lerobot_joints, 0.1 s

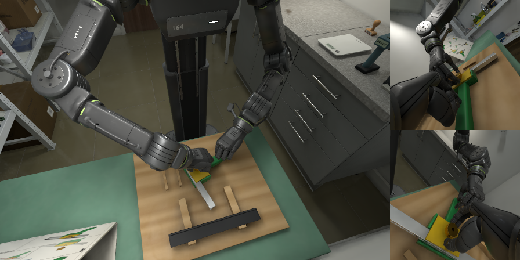R joints 60 40 -83 89 100 -56 -63, 465 -100 53, 0 -1 -100, -15 99 -1, 31, tips 12 17 105, 20 61 105, 5 61 105, -9 34 55, -18 33 49. L joints 14 24 -43 104 45 -41 -20, 444 -23 41, 19 -32 -93, -48 80 -37, 0, tips 18 -37 68, 15 -37 103, 5 -36 62, -9 -34 56, -19 -33 51. Torso joints 822. Base. Camera 745 -173 613, -60 15 -79, 26 96 -2
{"right_j1.pos": 60.1, "right_j2.pos": 40.5, "right_j3.pos": -83.5, "right_j4.pos": 88.7, "right_j5.pos": 100.4, "right_j6.pos": -55.7, "right_j7.pos": -62.9, "right_grip.pos": 38, "right_thumb_x.pos": 12.4, "right_thumb_y.pos": 17.3, "right_thumb_z.pos": 104.6, "right_index_x.pos": 19.5, "right_index_y.pos": 60.7, "right_index_z.pos": 105.4, "right_middle_x.pos": 4.8, "right_middle_y.pos": 60.7, "right_middle_z.pos": 105.2, "right_ring_x.pos": -8.6, "right_ring_y.pos": 33.6, "right_ring_z.pos": 54.9, "right_little_x.pos": -17.8, "right_little_y.pos": 32.6, "right_little_z.pos": 49.3, "left_j1.pos": 14.1, "left_j2.pos": 24.0, "left_j3.pos": -43.4, "left_j4.pos": 104.4, "left_j5.pos": 44.7, "left_j6.pos": -40.6, "left_j7.pos": -20.5, "left_grip.pos": 0, "left_thumb_x.pos": 18.0, "left_thumb_y.pos": -37.0, "left_thumb_z.pos": 67.5, "left_index_x.pos": 15.0, "left_index_y.pos": -37.2, "left_index_z.pos": 103.0, "left_middle_x.pos": 4.9, "left_middle_y.pos": -36.4, "left_middle_z.pos": 62.4, "left_ring_x.pos": -8.6, "left_ring_y.pos": -34.2, "left_ring_z.pos": 55.6, "left_little_x.pos": -19.0, "left_little_y.pos": -32.6, "left_little_z.pos": 50.5, "t1.pos": 821.6, "forward.pos": 0.0, "left.pos": 0.0, "turn_left.pos": 0.0}

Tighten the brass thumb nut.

{"right_j1.pos": 61.2, "right_j2.pos": 35.2, "right_j3.pos": -82.5, "right_j4.pos": 80.5, "right_j5.pos": 105.9, "right_j6.pos": -67.8, "right_j7.pos": -81.1, "right_grip.pos": 28, "right_thumb_x.pos": 12.4, "right_thumb_y.pos": 22.3, "right_thumb_z.pos": 104.6, "right_index_x.pos": 19.5, "right_index_y.pos": 55.8, "right_index_z.pos": 105.4, "right_middle_x.pos": 4.8, "right_middle_y.pos": 55.7, "right_middle_z.pos": 105.2, "right_ring_x.pos": -8.7, "right_ring_y.pos": 33.4, "right_ring_z.pos": 55.1, "right_little_x.pos": -17.4, "right_little_y.pos": 32.5, "right_little_z.pos": 49.9, "left_j1.pos": 14.0, "left_j2.pos": 23.8, "left_j3.pos": -44.0, "left_j4.pos": 102.6, "left_j5.pos": 44.8, "left_j6.pos": -40.0, "left_j7.pos": -21.4, "left_grip.pos": 0, "left_thumb_x.pos": 18.5, "left_thumb_y.pos": -37.1, "left_thumb_z.pos": 67.4, "left_index_x.pos": 16.7, "left_index_y.pos": -28.5, "left_index_z.pos": 98.4, "left_middle_x.pos": 5.6, "left_middle_y.pos": -36.2, "left_middle_z.pos": 62.0, "left_ring_x.pos": -8.7, "left_ring_y.pos": -34.1, "left_ring_z.pos": 55.8, "left_little_x.pos": -18.2, "left_little_y.pos": -32.6, "left_little_z.pos": 51.1, "t1.pos": 820.6, "forward.pos": 0.0, "left.pos": 0.1, "turn_left.pos": 0.0}
